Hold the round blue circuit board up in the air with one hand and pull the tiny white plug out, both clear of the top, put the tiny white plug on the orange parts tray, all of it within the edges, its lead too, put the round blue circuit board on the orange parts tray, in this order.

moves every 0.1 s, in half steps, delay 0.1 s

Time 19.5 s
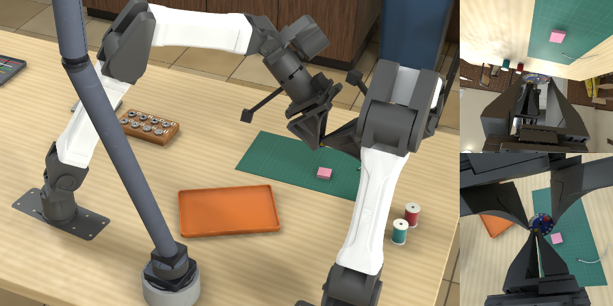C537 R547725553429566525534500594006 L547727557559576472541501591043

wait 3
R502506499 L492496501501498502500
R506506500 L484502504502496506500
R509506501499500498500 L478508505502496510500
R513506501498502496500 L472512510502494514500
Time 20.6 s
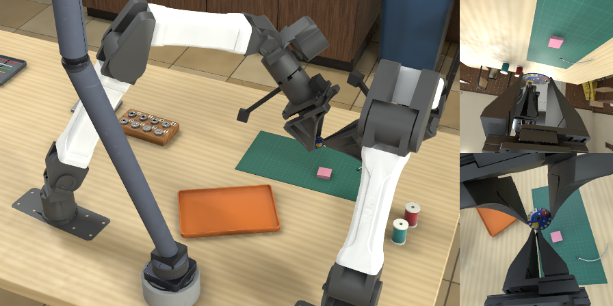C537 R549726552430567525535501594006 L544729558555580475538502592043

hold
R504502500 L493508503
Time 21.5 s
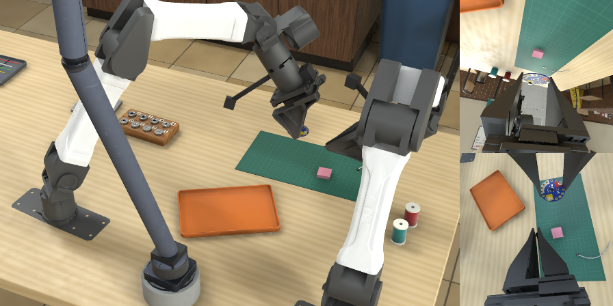C537 R546728551432571519527501596006 L536728570552584481527505596043

R374512487498472490500 L458488593500476500500
R379516481498476490500 L468490565502484499500
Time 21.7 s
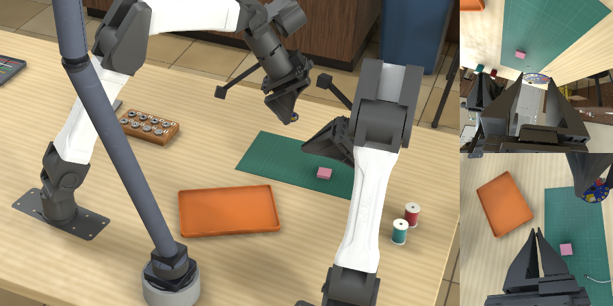C537 R534729551433573511517502598006 L532728581552584486518506598043

R385518478499478492500 L479490543501490497500
R386520476501478491500 L488490524
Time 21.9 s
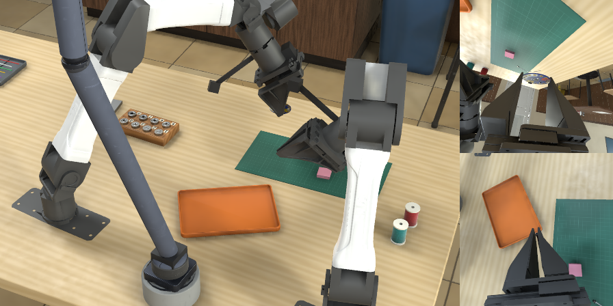C537 R523730549434575505510502600006 L529727586553584488513505599043

R384520470501478493500
R385522463501480493500
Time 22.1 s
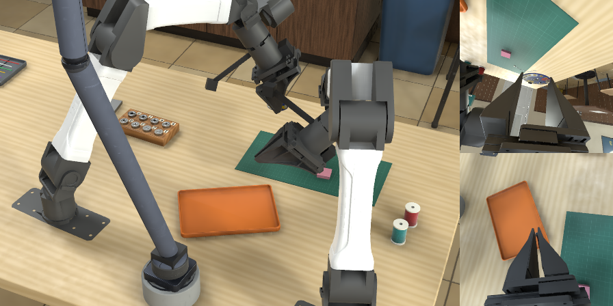C537 R512732547436577500502501600006 L528727588553584489512506599043

R392524458502482495500
R407534458502484495500
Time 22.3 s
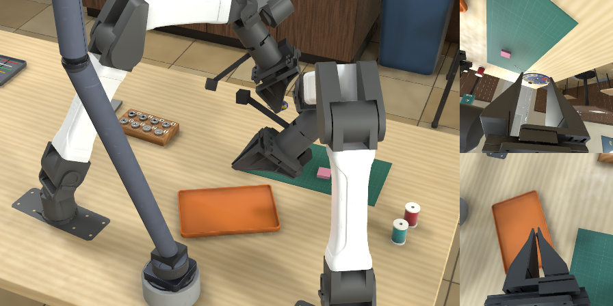C537 R501734543437578497496501600006 L528727588553584489512506599043

R425542464501488497500
R453538474
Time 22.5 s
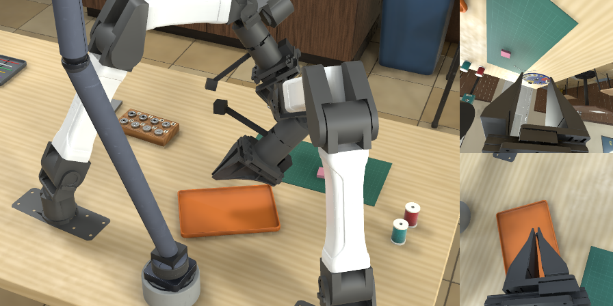C537 R492738539438578494491500600006 L528727588553584489511506599043

R476534484499496498500
R490522491499498498500
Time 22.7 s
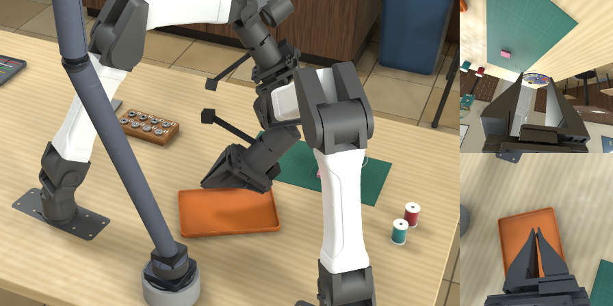C537 R488741537438578493489500599006 L528727588553584489511506599043

hold
hold
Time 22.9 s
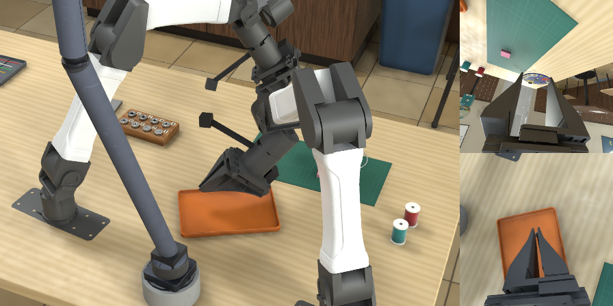C537 R488742537438578493488500599006 L528727588553584489511506599043

hold
R499516498
R497526499
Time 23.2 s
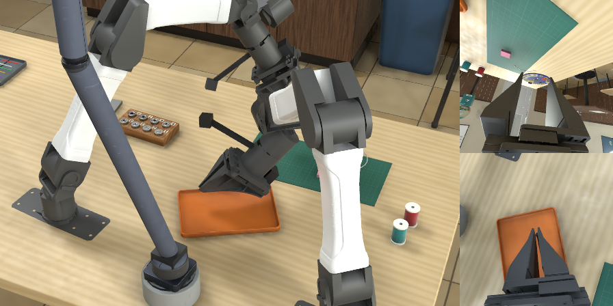C537 R488742537438578493489500599006 L528727588553584489511506599043

R496534500
R496538500
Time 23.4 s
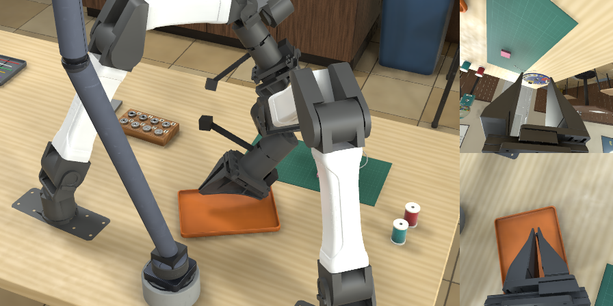C537 R487744537438578493488500599006 L528727588553584489511506599043

R496540502
R496538502
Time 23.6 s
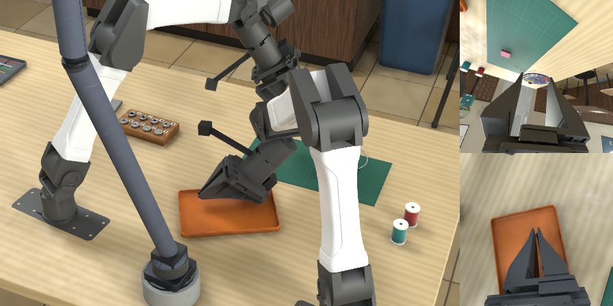C537 R487748537438578493488500599006 L528727588553584489511506599043

R498528501
R500520500
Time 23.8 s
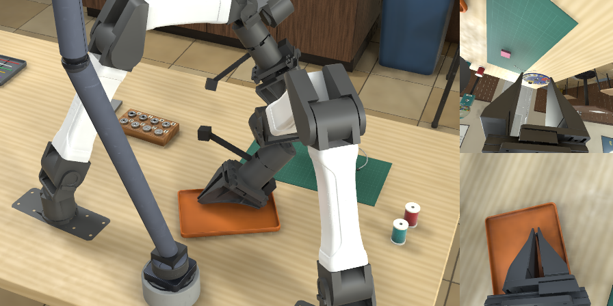C537 R487750538438578493488500599006 L528727588553584489511506599043

R501518497
hold
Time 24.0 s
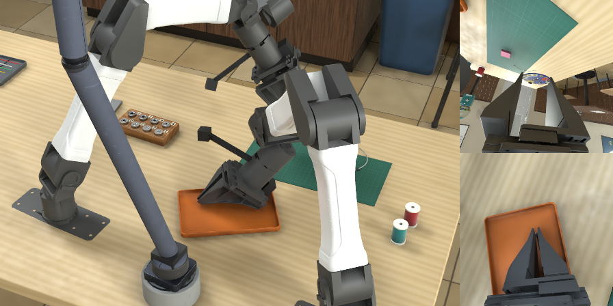C537 R487750538438578493489500599006 L528727588553584489511506599043

hold
hold
R502518495498500496510
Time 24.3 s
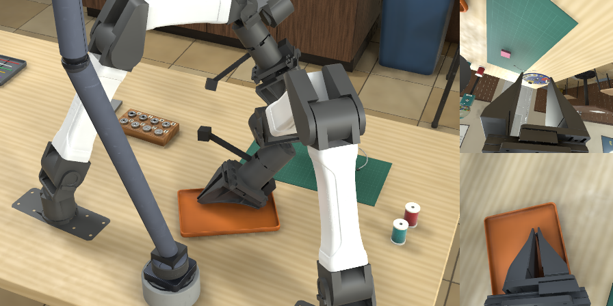C537 R487750538438578494489499599006 L528727588553584489511506599043

hold
hold
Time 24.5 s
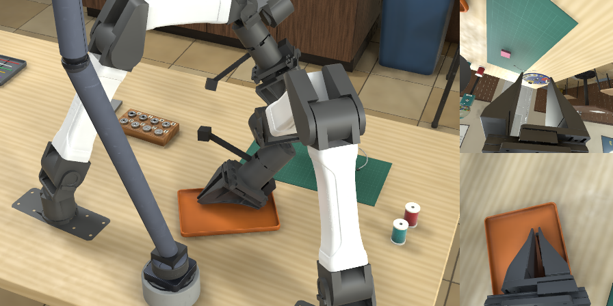C537 R486750538438578494488499599016 L528727588553584489511506599043

hold
R502508495
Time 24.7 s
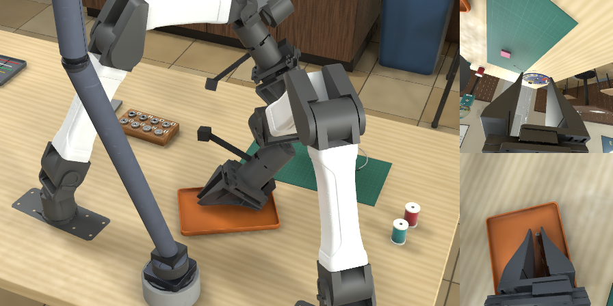C537 R487750538438578494488499599016 L528727588553584489511505599043

R500490496
R502462495
R501428497499500498500
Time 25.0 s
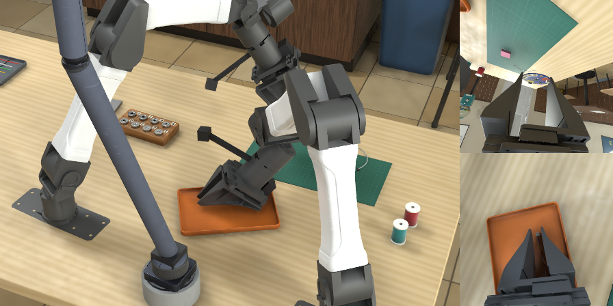C537 R487750537438578493488500599016 L528727588553584489511505599043

R498422501
R496448502
